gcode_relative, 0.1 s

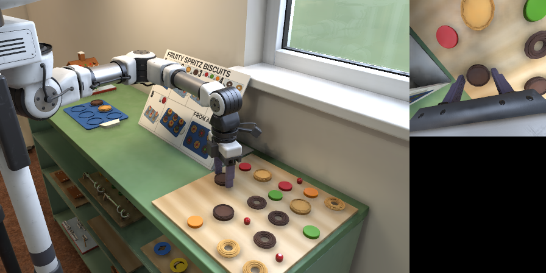R 560 -332 27, 1 0 -100, -48 -88 -1, 61. Camera -80 -787 560, 69 56 -46, 64 -77 0

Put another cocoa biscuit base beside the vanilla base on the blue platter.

G91 G1 X0.0 Y0.0 Z0.0 A0.0 B0.0 C0.0 S58.8
